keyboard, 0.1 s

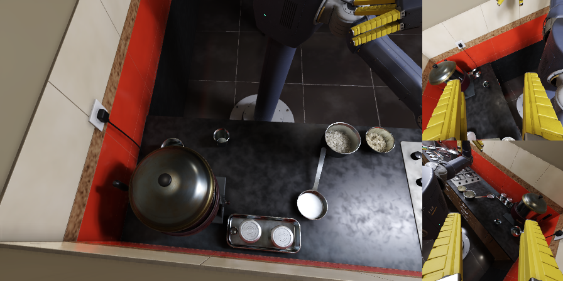R -79 508 834, 47 49 -73, -78 -17 -61, 110. L 340 533 546, -86 47 22, 33 18 93, 110. Camera 1157, -6 93 37, 100 7 0

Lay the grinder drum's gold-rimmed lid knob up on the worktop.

L> x36
